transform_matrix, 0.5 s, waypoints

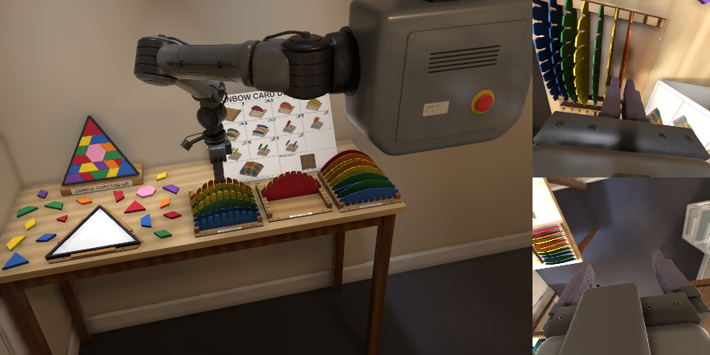R 465 -437 411, 0 0 -100, 0 -100 0, 94. L 449 397 93, 0 0 -100, 100 -2 0, 10. Base. Camera -777 505 840, 83 -17 -53, -23 -97 -4
right matrix: 1.000 0.000 0.000 0.465 0.000 -1.000 0.000 -0.437 0.000 0.000 -1.000 0.411; gripper: 0.094
left matrix: 0.016 1.000 0.000 0.449 1.000 -0.016 -0.003 0.397 -0.003 0.000 -1.000 0.093; gripper: 0.010
base: 0.000 0.000 0.000

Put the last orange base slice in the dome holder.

left matrix: 0.016 1.000 0.003 0.449 1.000 -0.016 0.000 0.396 0.000 0.003 -1.000 0.077; gripper: 0.000
